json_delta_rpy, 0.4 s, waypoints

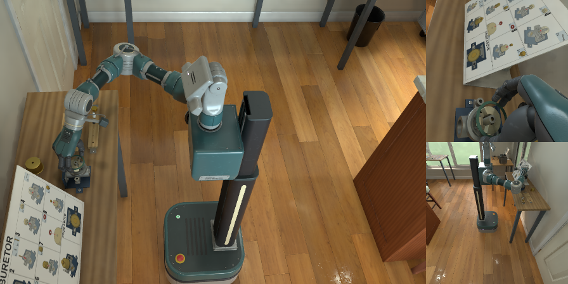R 505 11 969, -1 2 -100, 48 88 1, 56, tips 15 8 125, 24 79 125, 6 79 125, -10 41 63, -22 39 57. Base. Camera 217 815 2193, -13 -58 -81, -99 9 9

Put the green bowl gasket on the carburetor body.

{"arm": {"position": {"x": -0.3, "y": -0.6, "z": -3.4}, "grip": 0.44, "thumb": {"thumb_x": 0.0, "thumb_y": 2.3, "thumb_z": 0.1}, "index": {"index_x": -0.1, "index_y": -1.4, "index_z": 0.0}, "middle": {"middle_x": 0.0, "middle_y": -1.6, "middle_z": -0.3}, "ring": {"ring_x": 0.0, "ring_y": 0.1, "ring_z": -0.1}, "little": {"little_x": 0.3, "little_y": 0.0, "little_z": 0.4}}}
